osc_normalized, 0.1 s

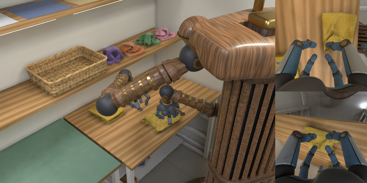R 374 217 117, 32 -22 -92, 28 95 -13, 50, tips 0 -35 179, 35 0 179, 0 35 179, -35 0 179. L 546 345 123, 7 -37 -93, -33 -89 32, 50, tips 0 35 179, 35 0 179, 0 -35 179, -34 0 179. Base. Camera -841 788 1196, 80 -24 -55, -31 -95 -3

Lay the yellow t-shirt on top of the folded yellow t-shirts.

[0.026, -0.060, 0.005, 0.060, 0.034, 0.004, 0.49, 0.000, 0.000, 0.000, 0.000, 0.000, 0.000, 0.000, 0.000, 0.000, 0.000, 0.000, 0.000, 0.037, -0.042, 0.015, 0.059, 0.029, 0.000, 0.49, 0.000, 0.000, 0.000, 0.000, 0.000, 0.000, 0.000, 0.000, 0.000, 0.000, 0.000, 0.000, 0.000, 0.000, 0.000]
